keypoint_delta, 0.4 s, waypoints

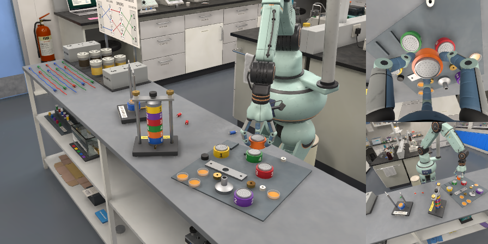R 253 669 1214, 0 100 -1, -15 -1 -99, 55, tips 0 -34 146, 31 18 146, -31 18 146. Base. Camera 783, -1 44 90, 100 2 0

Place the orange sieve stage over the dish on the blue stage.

R436495578497499488503500517t500511496i487492496m513491496 B500500500
